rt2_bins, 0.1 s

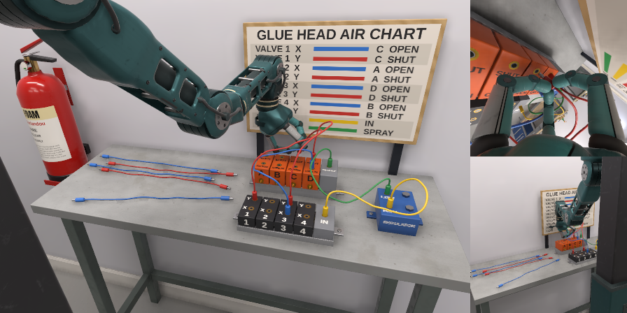R 603 -184 110, 15 -61 -78, 21 -75 63, 7, tips 0 -5 132, 14 8 137, -12 7 137. Base. Camera -189 -326 534, 80 35 -48, 37 -93 -5

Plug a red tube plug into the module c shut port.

0 127 128 126 128 127 128 255 128 128 128 128 128 128 128 128 128 128 128 128
